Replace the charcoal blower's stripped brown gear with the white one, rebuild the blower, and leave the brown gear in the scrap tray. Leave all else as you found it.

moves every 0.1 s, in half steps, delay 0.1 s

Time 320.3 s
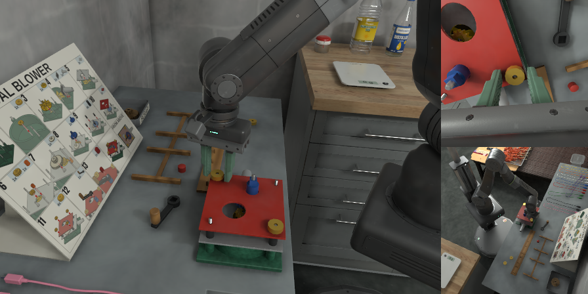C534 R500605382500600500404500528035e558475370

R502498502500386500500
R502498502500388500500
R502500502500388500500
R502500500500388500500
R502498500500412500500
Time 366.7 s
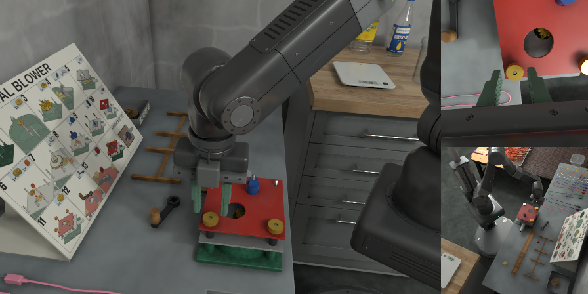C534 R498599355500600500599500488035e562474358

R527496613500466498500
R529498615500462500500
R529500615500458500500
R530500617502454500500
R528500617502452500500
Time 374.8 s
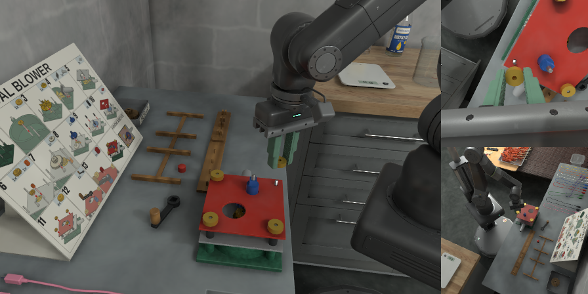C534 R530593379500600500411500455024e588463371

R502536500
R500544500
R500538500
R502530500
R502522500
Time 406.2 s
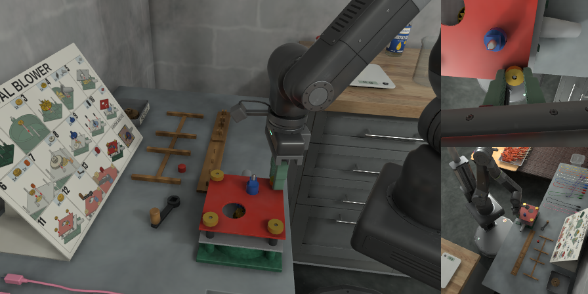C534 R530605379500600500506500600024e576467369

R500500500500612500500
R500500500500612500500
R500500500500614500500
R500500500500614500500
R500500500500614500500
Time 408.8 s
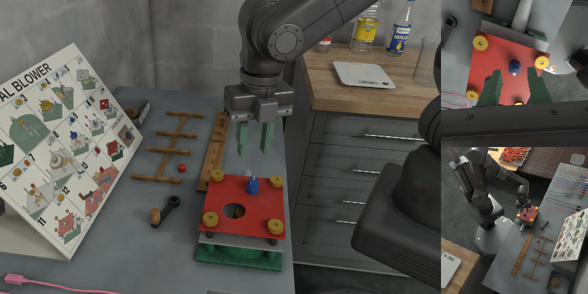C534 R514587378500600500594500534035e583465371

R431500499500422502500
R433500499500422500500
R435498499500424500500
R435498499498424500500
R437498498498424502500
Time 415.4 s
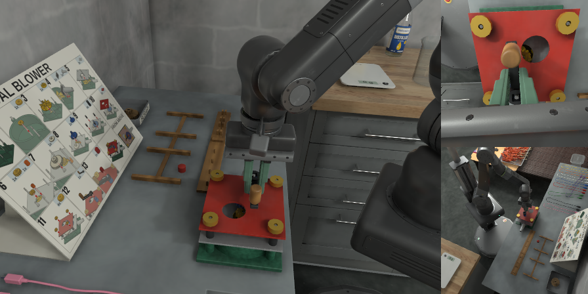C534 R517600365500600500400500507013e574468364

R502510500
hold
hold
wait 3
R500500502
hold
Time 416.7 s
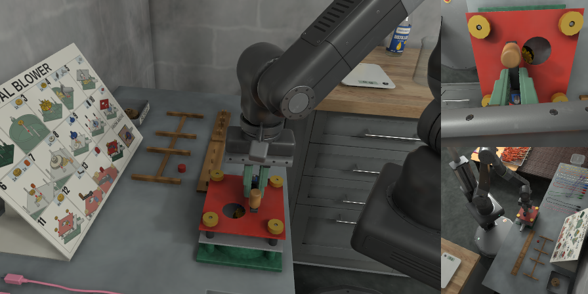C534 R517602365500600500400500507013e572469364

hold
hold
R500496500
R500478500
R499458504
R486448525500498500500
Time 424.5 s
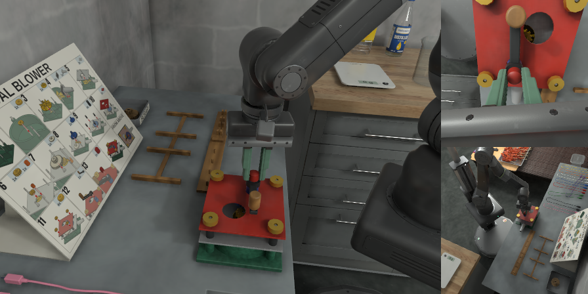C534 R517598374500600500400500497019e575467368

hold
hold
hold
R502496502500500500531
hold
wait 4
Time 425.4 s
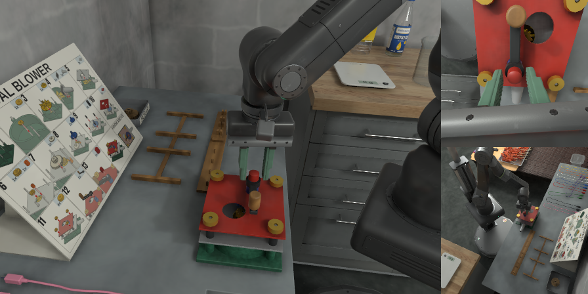C534 R518598374500600500400500497042e575467368

hold
hold
R500488500
R502470500
R506450501
R514434502
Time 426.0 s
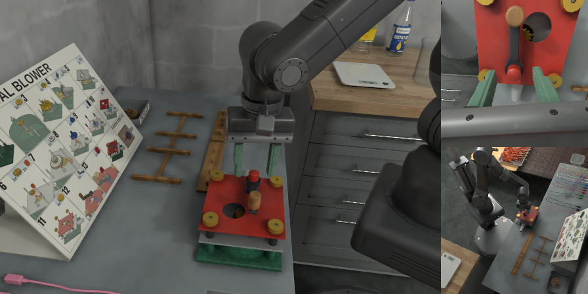C534 R517595374500600500400500497050e578466368

R531424501
R551422502
R563426503
R567430503
R559442502
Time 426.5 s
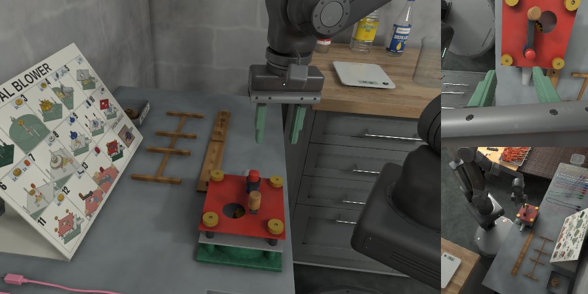C534 R527576374499600500400499497050e602462372

R545456503
R529474501
R512488500
hold
hold
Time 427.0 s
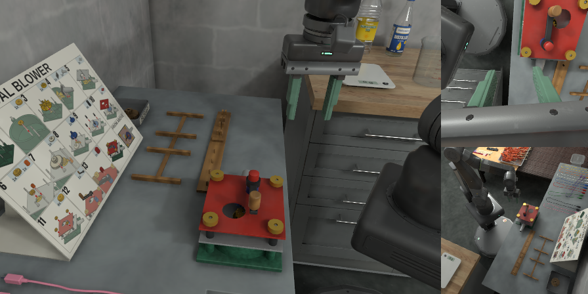C534 R538565374499600500400499497050e619462376

hold
hold
hold
hold
hold
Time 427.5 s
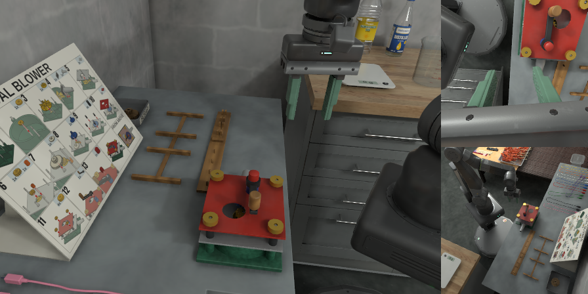C534 R538565374500600500400500497050e618462376

hold
hold
hold
hold
hold
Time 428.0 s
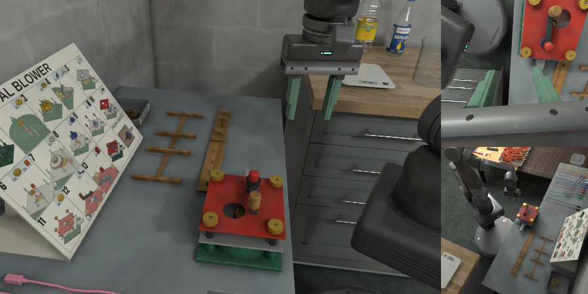C534 R538565374500600500400500497050e618462376

done
